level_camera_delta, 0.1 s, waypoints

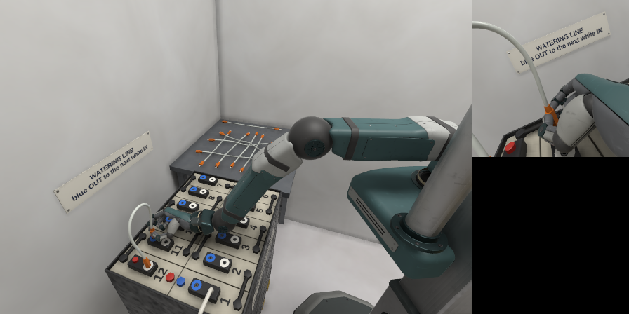R -271 572 452, -79 36 -49, -58 -17 80, 1, tips 18 35 106, 19 57 108, 7 45 62. Base. Camera 1479, 0 54 84, 100 1 0

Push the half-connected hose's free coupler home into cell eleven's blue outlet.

R499503500500500499499t502523484i506475480m500500500
